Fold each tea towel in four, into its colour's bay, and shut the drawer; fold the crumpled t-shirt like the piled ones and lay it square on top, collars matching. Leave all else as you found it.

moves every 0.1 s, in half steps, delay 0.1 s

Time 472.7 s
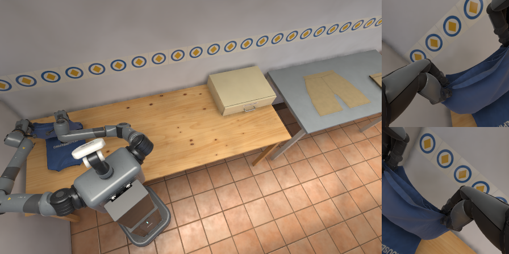C560 R311819437485594529456467583001t512532623i524549625m506551627r487550622e416809416 L268820418488595531532533411001t517468623i524450625m506450625r487453621e302769296

R515522467497500497500 L517522467497500497500
R516524469497502497500 L515524469497500497500
R515524469 L515526469496500499500
R515528469496500499500e510514494 L514528471496502499500
R514528471 L514530471
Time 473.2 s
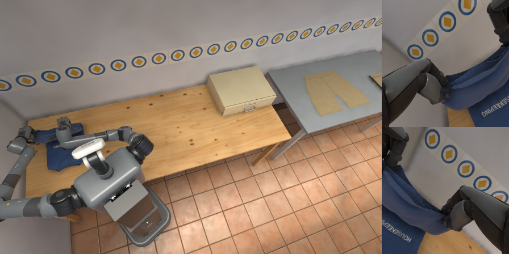C560 R315826428486595527456470584001t512532623i524549625m506551627r487550622e418814413 L272826409489596527533529410001t517468623i524450625m506450625r487453621e303771288

R514528473496500499500 L512530470496500499500
R512530472 L514530473
R512530472499500498500 L512530472498500499500
R514532473497500497500 L514532473496500499500
R514530473 L513534474
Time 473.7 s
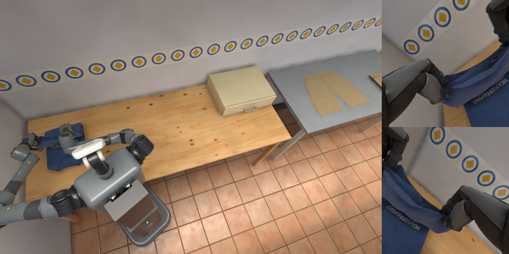C560 R319834421488596524455473585001t512532623i524549625m506551627r487550622e420818411 L275835401490596525533527410001t517468623i524450625m506450625r487453621e304774282

R513532474498500499500 L512534476497500497500
R511532476498500499500 L511534476
R510532478496500499500 L510532478498500499500
R509526482 L509526482
R506520487 L506518487498502499500e502500494
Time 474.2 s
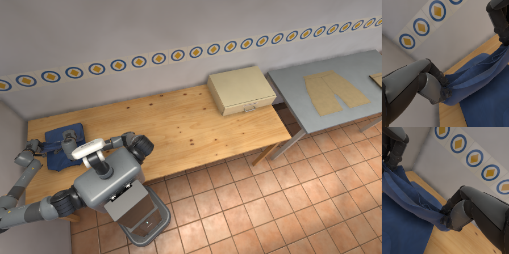C560 R322843414489597522455475586001t512532623i524549625m506551627r487550622e423822407 L278844395491597523534525409001t517468623i524450625m506450625r487453621e306777277

R504510493 L502510492e501496498
R502502499 Le501498498
L502500501
hold
hold
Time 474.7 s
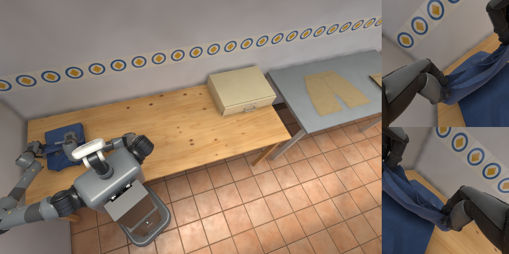C560 R322845413488597522455475586001t512532623i524549625m506551627r487550622e424823406 L279846394492597522533524409001t517468623i524450625m506450625r487453621e306778276

hold
hold
L502498501
hold
L500498500
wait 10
R496492507 L498492508
R492484516 L493484517502498501500
R489476526502500501500 L489476526
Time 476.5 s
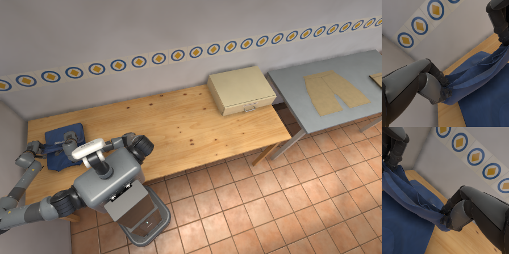C560 R322844414489597522455475586001t512532623i524549625m506551627r487550622e424823407 L278845394492597522533524409001t517468623i524450625m506450625r487453621e306777277

R487472534e489482520 L485472531501500502500
R484470535504500501500 L484468535503500503500
R484468535 L485468533504500501500e493488525
R484468535501498502500 L485468533504500501500e492482529
R485468533503498503500 L485468533e495490526
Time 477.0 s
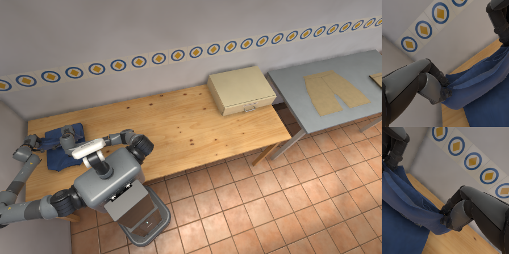C560 R318837422488596524455474585001t512532623i524549625m506551627r487550622e421818411 L275838403491596525533527410001t517468623i524450625m506450625r487453621e304776283

R484468535 L487468534504498501500e495492528
R484468535 L485468533e495488528
R485470533503500503500 L485468533503500503500
R485468533505500503500 L485466531503500503500
R485466533 L487466532504498501500
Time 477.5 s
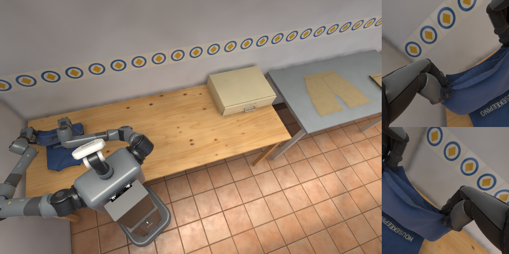C560 R314829432486596526454471584001t512532623i524549625m506551627r487550622e418814414 L270829412489596528534530411001t517468623i524450625m506450625r487453621e303773291

R487466534503498503500 L487466532504498501500
R487468534505498503500 L485466531504500501500
R487468534 L487466532505500503500
R485466533504500501500 L485468531
R485468533505500503500e491472512 L485468531504498501500
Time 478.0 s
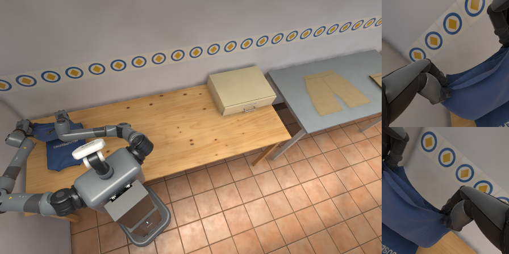C560 R310820441484594529454467583001t512532623i524549625m506551627r487550622e415809417 L267820421488594531534533412001t517468623i524450625m506450625r487453621e302771298

R484468535 L485466533506500502500
R486470536503498503500 L487468534506500502500
R484470535505498503500 L487470534503498503500
R484472535 L485470533503498503500
R484470535505500503500 L486468536505500503500
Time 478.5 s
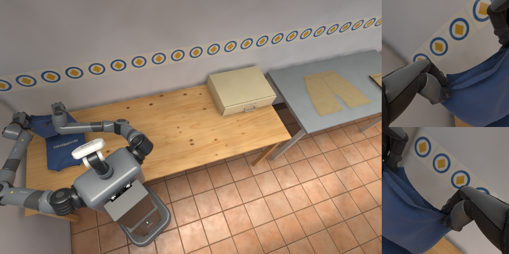C560 R305811451482593532454463581001t512532623i524549625m506551627r487550622e413802419 L262812430486593534535537414001t517468623i524450625m506450625r487453621e303768306

R484468535505498503500 L484468535506500502500
R484468537505498503500 L484466535506498502500
R485470540505498503500 L484468535505498503500
R485474540505500503500 L486472538505498503500
R483478539505500503500 L484478537505500503500
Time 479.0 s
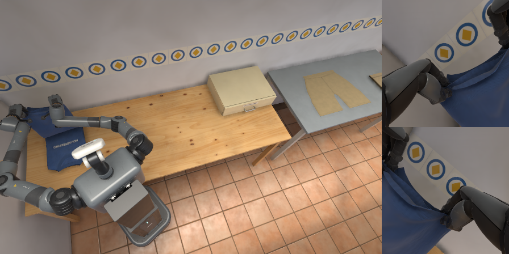C560 R301803461479591536454459579001t512533623i524549625m506552627r487550622e409796421 L258804440484591538535542416001t517468623i524450625m506450626r487453621e305766316

R481486540505498503500 L483486539507500504500
R480492542507498504500 L481492540507498504500
R480500542507500504500 L480498544506498502500
R483506539505500503500 L483506541506500502500
R489520524503500503500 L489518526
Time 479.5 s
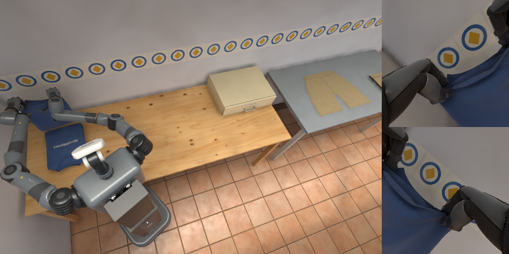C560 R296800472477589540455454576001t512533623i524549625m506552627r487550622e406790420 L253801451482588543534547419001t517468623i524450625m506450626r487453621e310767331

R498532508 L495530509501500502500
R501538498 L498536499
R501534496 L499536498
R499520498 L501520498
hold
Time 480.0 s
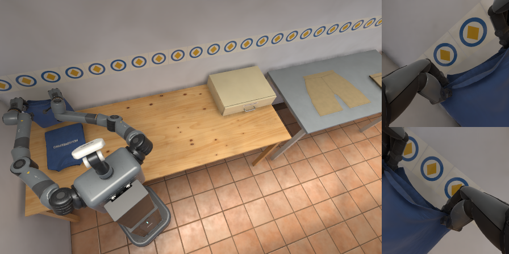C560 R294808476476588542456452576001t512533623i524549625m506552627r487550622e405792419 L252809455481588545534548419001t517468623i524450625m506450626r487453621e315771337

hold
hold
R502498499
Re502496507 L500500500
hold
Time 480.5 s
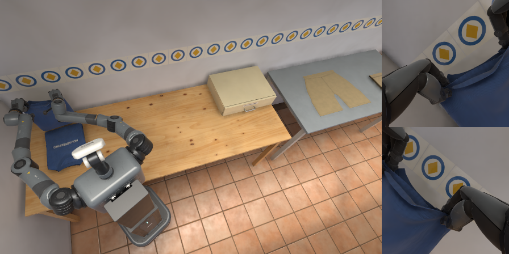C560 R294809476476588542456452576001t512533623i524549625m506552627r487550622e405792419 L252810454481588545534548419001t517468623i524450625m506450626r487453621e314771337

hold
hold
hold
hold
hold
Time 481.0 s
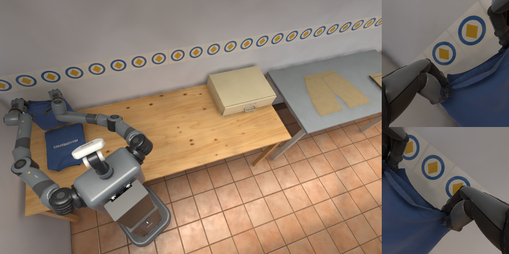C560 R294809476476588542456452576001t512533623i524549625m506552627r487550622e405792419 L252810455481588545534548419001t517468623i524450625m506450626r487453621e315771337

hold
hold
hold
hold
hold
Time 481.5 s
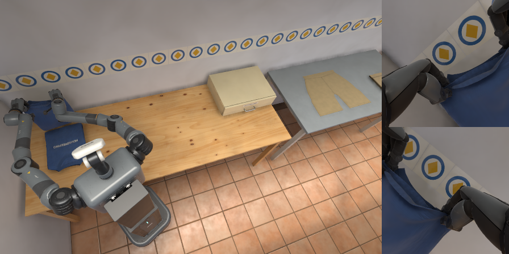C560 R294809476476588542456452576001t512533623i524549625m506552627r487550622e405792419 L252810455481588545534548419001t517468623i524450625m506450626r487453621e315771337

hold
hold
hold
hold
hold
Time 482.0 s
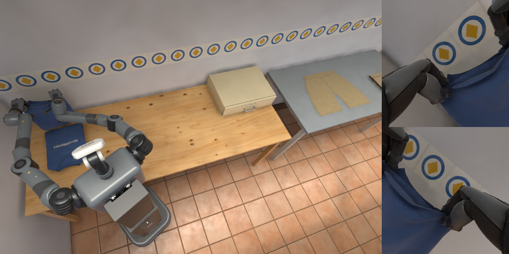C560 R294809476476588542456452576001t512533623i524549625m506552627r487550622e405792419 L252810455481588545534548419001t517468623i524450625m506450626r487453621e315771337

hold
R504502493500502500500 L503502495500502500500
R508504484499502498500 L505506489498504499500
R511508474495502497500 L509510482494504498500e485490479
R514510471493504496500 L512510476491504495500
R515512467491502495500 L514512471491502495500
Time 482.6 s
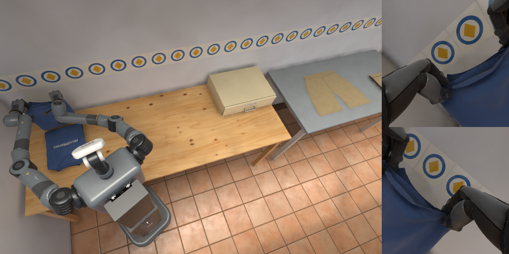C560 R296810473478589540456454577001t512533623i524549625m506552627r487550622e406793419 L253811453483589543532546418001t517468623i524450625m506450626r487453621e313771335

R515512467489500495500 L515514467489502495500
R515512469489500493500 L516514465489500495500
R515512469491500494500 L515512467491500495500
R515514467491500495500 L517516467491500495500
R515514469493502496500 L516514469490500497500
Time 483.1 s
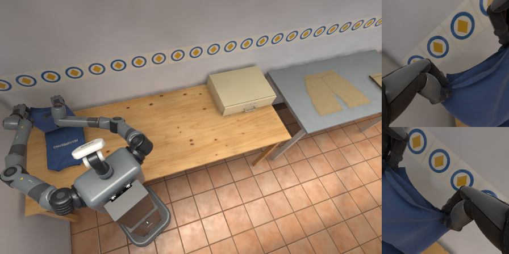C560 R300814464482593532455463581001t512533623i524549625m506552627r487550622e408797419 L256815444487593535533537413001t517468623i524450625m506450626r487453621e308769325

R515516469493502496500 L515516469490502497500
R515516469493500496500 L515516469493502496500
R515516469493500496500 L515518469493500496500
R515518469493500496500 L514518471492500498500
R514518471495500497500 L514518471494500498500
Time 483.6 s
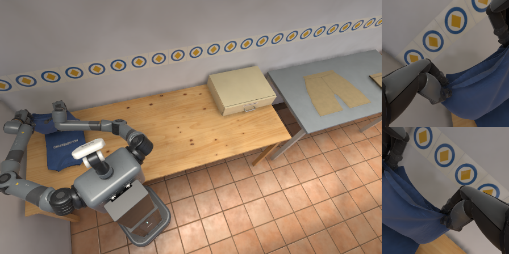C560 R303819455486596526454470584001t512532623i524549625m506552627r487550622e410802418 L260820435490596528534529411001t517468623i524450625m506450626r487453621e305768317

R514520471495500497500e508510500 L514520471495500497500
R514518471495500497500 L514520471495500497500
R514520471495500497500 L514522471494500498500
R514522471495500497500 L514522471494500498500
R512520470 L514520471
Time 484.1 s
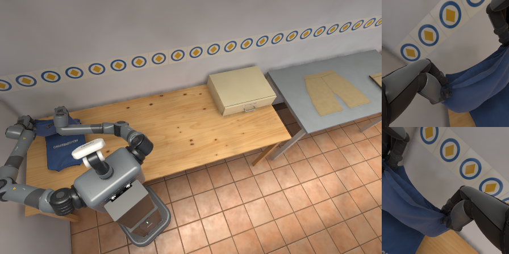C560 R307825447489597521453476585001t512532623i524549624m506551627r487550622e413806417 L264825427491597522535524409001t517468623i524450625m506450625r487453621e303769310

R514520471496500499500 L512520470497502497500
R514520471496500499500 L514522471
R514522473 L514522471498500499500
R514522473499500498500 L514524471496500499500e497502479
R514522473 L514522473e500498477
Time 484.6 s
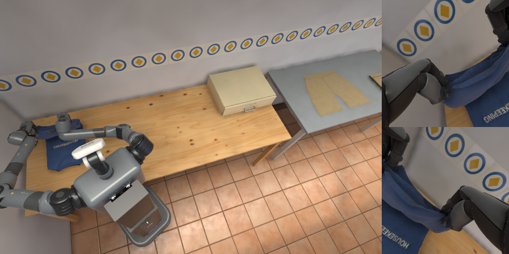C560 R310830439490598519453479586001t512532623i524549624m506551627r487550622e415810415 L267832419493598520535521409001t517468623i524450625m506450625r487453621e303771302

R512522470498500499500e512506503 L514522473498500499500e500502477
R514524471496500499500e511502511 L514524473498500499500
R514524473e511506507 L514526473
R513522474 L511524474498500499500
R514524473 L514526473
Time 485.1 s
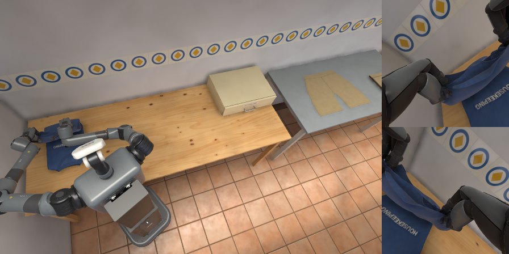C560 R314837431491598517453481586001t512532623i524549624m506551627r487550622e418812415 L271838412493598518535519408001t517468623i524450625m506450625r487453621e302772296

R512524472498500499500 L512524472
R512526472 L512526472499500498500
R513524474 L511526474
R513524474 L513524474
R510520478499500498500 L512520478
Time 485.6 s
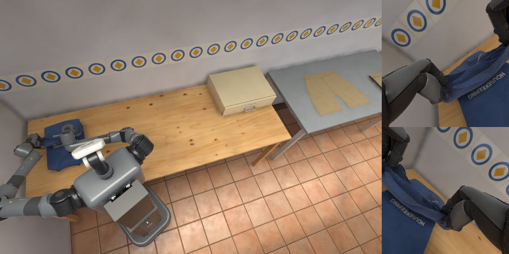C560 R317844424491598516453482586001t512532623i524549624m506551627r487550622e421817412 L274845404494598517535518408001t517468623i524451625m506450625r487453621e303775290

R507514483 L508516484
R505508491 L503508490
L501504496498500499500
hold
hold
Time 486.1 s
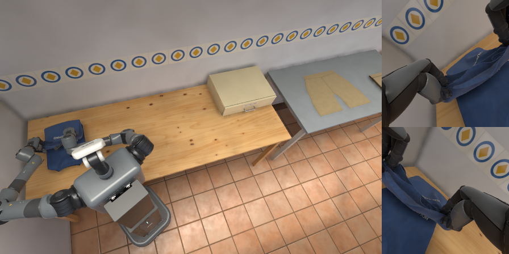C560 R318847421492598516452483586001t512532623i524549624m506551627r487550622e422819411 L275848401494598517535518408001t517468623i524451625m506450625r487453621e304776287

hold
hold
hold
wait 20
R503506495501500502500 L503504495501500502500
R506512487503500503500 L505510489505500503500
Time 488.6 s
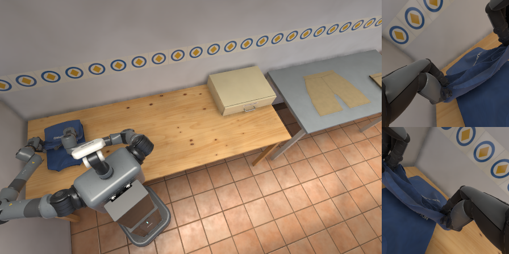C560 R319847421492599515452483586001t512532623i524549624m506551627r487550622e422819411 L275848401494598516535517408001t517468623i524451625m506450625r487453621e304776287

R509516482507500504500 L509516482508500502500
R510518478509500506500 L510520478508500502500
R512524476509500506500 L512524476509500505500
R512524478509500506500 L512524478509500505500
R512524478509498505500 L511526480510500503500
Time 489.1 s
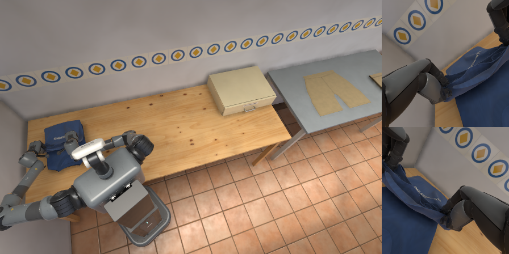C560 R320852416488597521453475585001t512532623i524549625m506551627r487550622e425822409 L277853396491597522535524409001t517468623i524450625m506450625r487453621e306783280

R510524480507498504500e509506498 L510524480510500503500
R510526480507500506500e507506498 L510526478509500505500
R510526480509500506500 L510526480509500505500
R512526478511500505500 L511526480511500505500
R512524478511500505500 L511526480511500505500
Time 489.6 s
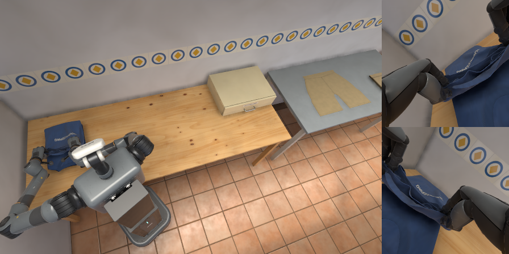C560 R323859411483594529454466582001t512533623i524549625m506552627r487550622e428824408 L280860391488594531534533412001t517468623i524450625m506450625r487453621e312795272

R510524480511500507500 L512528478511500505500
R510526480511500507500 L510526480513500506500
R511528482511500507500 L509528482513500506500
R511528482511500507500 L509528482512500503500
R508528484509500506500 L509528482512500503500
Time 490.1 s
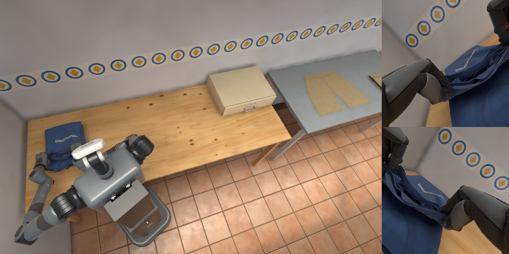C560 R325866406478590539456455578001t512533623i524549625m506552627r487550622e429827405 L282866386483590541533544416001t517468623i524450625m506450626r487453621e325811265

R508528484509500505500 L508528484511500505500
R506522485509500505500 L507526488509500505500
R505516489507500504500 L505518491507500504500
R503510495 L501508496
L501504498
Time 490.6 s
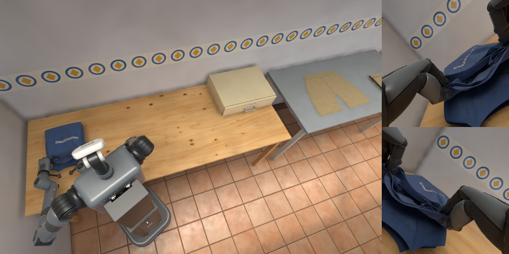C560 R327872403474585546458447574001t512533623i524549625m506552627r487550622e430829401 L284873382480585549531553421001t517468623i524450625m506450626r487453621e338822264

hold
hold
hold
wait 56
R501500496 L503500497
R504502493 L506502493
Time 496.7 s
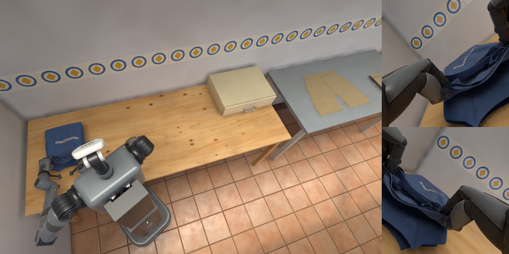C560 R327873402474585546458447574001t512533623i524549625m506552627r487550622e430829401 L284873382480585549531553421001t517468623i524450625m506450626r487453621e339823264

R505502491 L506504491
R505502491 L505504489
R505502491 L505504489
R505502491 L505502491501502498500
R504502493
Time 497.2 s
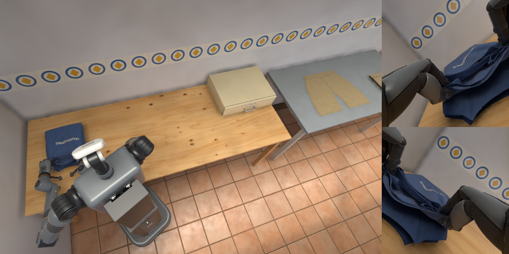C560 R328873400474585546458447574001t512533623i524549625m506552627r487550622e430829400 L285874380480585549531553421001t517468623i524450625m506450626r487453621e341823262

L502500499
hold
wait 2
Rt507527490i499486494m500492494r500503500 Lt503473489i499514493m500506495r500495501
Rt505507497i501505499m500510499r499511500 Lt501492497i501495500m500490500r499484501
Rt504491501i502518501m500520500r498520500 Lt500508500i502480500m500484499r498479501
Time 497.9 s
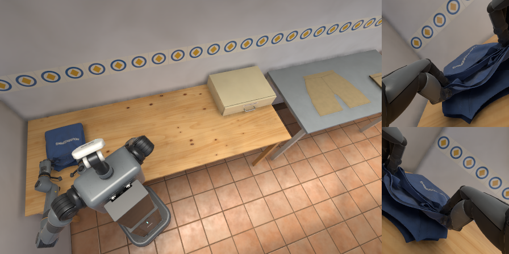C560 R328874400474585546458447574002t513533623i524550625m506553627r487551622e430830400 L286874379481585550531553421002t517468623i524449625m506449625r487450621e341823262

Rt504487501i502522500m500515499 Lt500512501i502480500m500481499r498479501
Rt503484502i502520499m500514498r499510499 L500500500t499515501i502480498m500484498r499489499
Rt501492500i501510499m500505498r499506499 Lt500508501i501492500m500491500r499495499
Rt500498500i500502500 Lt500502500i500498500m500497500
L500500500
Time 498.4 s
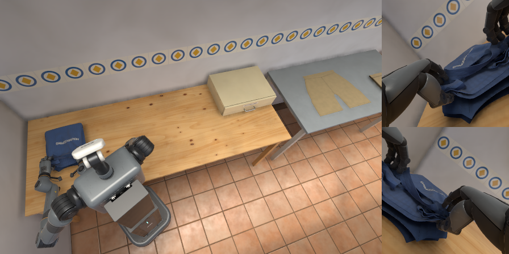C560 R328874400474585546458447574037t517520624i526574624m506573625r485571621e430830400 L286874379481585550531553421037t517480624i526426624m506427624r485429621e341823262

Ri500498500m500499500 Li500502500m500501500
Rt500501500
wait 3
R505498491497500497500e498498501 L505498491496498499500
R509498482493500496500 L510498480492498498500
R514494473491500494500 L514496473490500497500
R515490467489500493500 L515490467488500497500
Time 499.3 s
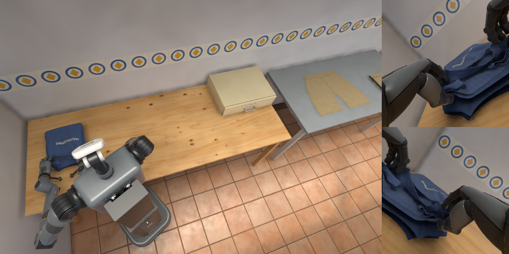C560 R329874398475586544458449575034t517521624i526572624m506572624r485573621e430829400 L287874377481586547532551420034t517479623i526428625m506428624r485428621e340821260

R513480466486500492500 L513480466485500494500
R514472471482500489500 L514472471481500493500
R509466482482500489500 L509466482479500492500
R504464493482500489500 L504464493481500493500
R500462500484500490500e494496507 L500462500481500493500
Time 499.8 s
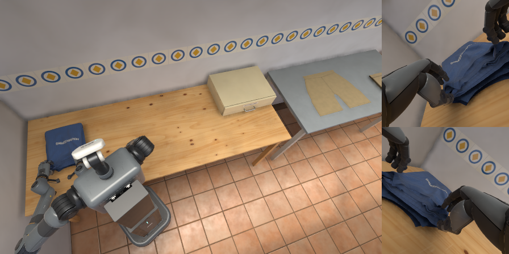C560 R333868389482593532454464581034t517521624i526572624m506572624r485573621e432831398 L290869369486593534534537413034t517479623i526428625m506428624r485428621e329804252

R498462506484500490500e492494508 L498462506482500491500
R494462513484500492500e490492508 L493460511481500493500
R491462518484500492500 L492460516483500493500
R489460524484500492500 L490460522483500493500
R488460530484500490500 L486460527483500493500e464440548
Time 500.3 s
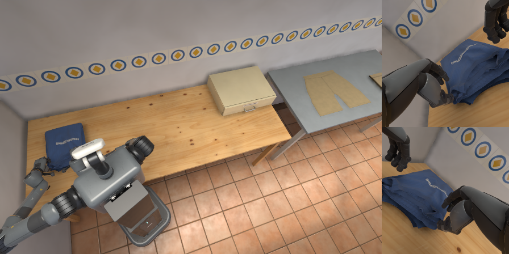C560 R332858391491598516452481585034t517521624i526572624m506572624r485573621e430829399 L289859371492598518536520409034t517479623i526428625m506428624r485428621e314781258

R488466530488500493500 L486464529485500494500e472454544
R487476526491500495500 L488472528489500495500e484478531
R494486515 L495484517e490490520
L498494506498500499500e495496509
Le500502500
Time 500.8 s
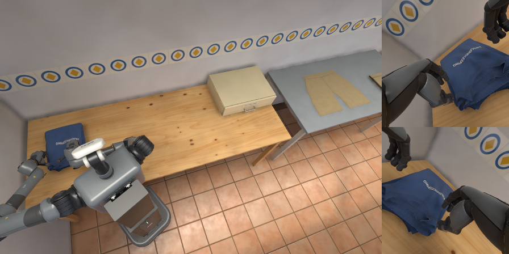C560 R330851397497600506451493587034t517521624i526572624m506572624r485573621e427827401 L287852377497600506536507407034t517479623i526428625m506428624r485428621e308772268

hold
hold
R499502502
hold
hold
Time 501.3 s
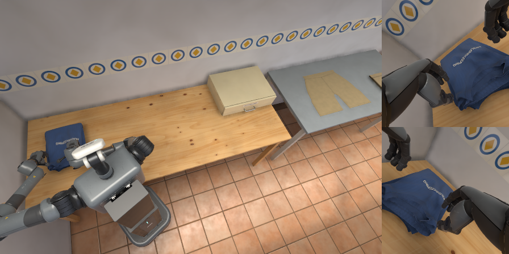C560 R330851397497600506451493587034t517521624i526572624m506572624r485573621e427827401 L287852377497600506537507407034t517479623i526428625m506428624r485428621e308772268

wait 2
R494500513495500497500t500494500i501506500m500506500r500505500 L496492507498500499500
R486500529491500494500t500489500i501512500m500512500r499511500 L493484512496502499500
R480500544488500491500t500484500i502516500m500516500r499515500e483480518 L487476517496502499500
R475502553482498489500t500482500i502517500m500518500r498517500e480466538 L484472523495502497500
R472500559480498490500t500484500i501515500m500515500r499514500e478454552 L481468524493504496500
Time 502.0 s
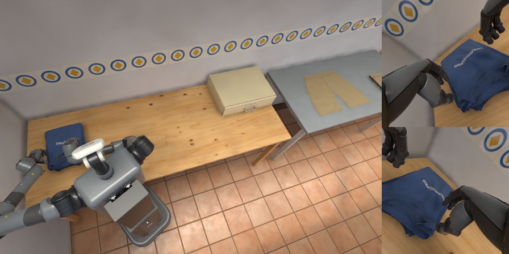C560 R327851402501600500451500587054t517512624i527582625m506582625r484582621e424825403 L285848379498600504536505407034t517479623i526428625m506428624r485428621e307771270

R474500559482498489500r499510500e477448554 L481468524494504498500
R474500559482498489500e474448545 L482468522494502498500
R474500557482500491500e474458526 L484468521494502498500
R479500548486500492500 L485472517494504498500
R484500535489500493500 L490480514
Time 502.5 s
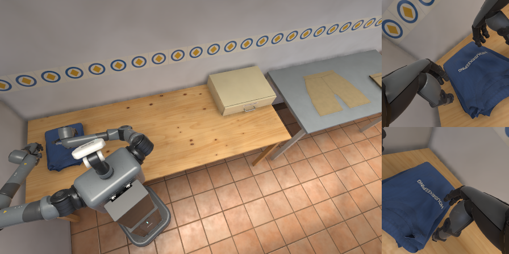C560 R320851418511598482451521585085t517496624i528597625m506597625r483597621e418812414 L280840385500600499533499406034t517479623i526428625m506428624r485428621e305767277

R491500518 L496490507
L499496502500500500500
hold
L500498500
R500502500
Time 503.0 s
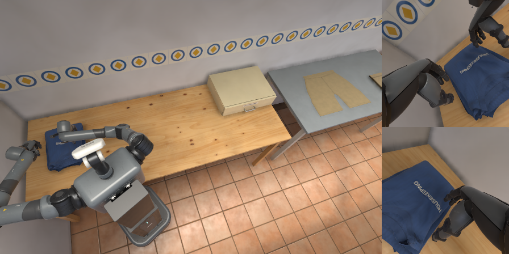C560 R318851422514596478452526583085t517496624i528597625m506597625r483597621e415810415 L279838387501600497532497405034t517479623i526428625m506428624r485428621e304766279

R500514500
R498528499498500499500
R499542498
R499550496
R502550494498498499500
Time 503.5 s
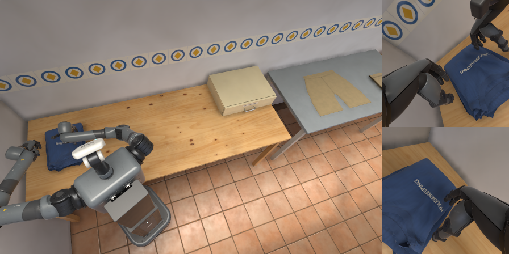C560 R318856422514596477452527583085t517496624i528597625m506597625r483597621e415811413 L279838387501600497532497405034t517479623i526428625m506428624r485428621e304766279

R501544496
R501534496498500501500
R502526492
R506516487498500499500
R510508478
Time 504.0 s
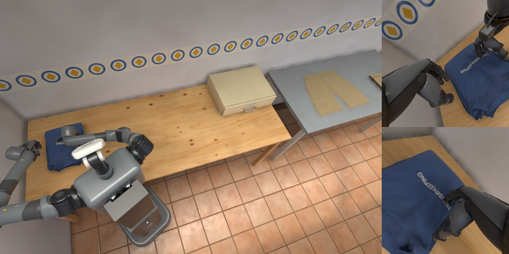C560 R318867421514596475451529582085t517496624i528597625m506597625r483597621e415814411 L279838387501600497532497405034t517479623i526428625m506428624r485428621e304766279

R515504467
R519504460
R523504454e517516498
R523504452
R522504456
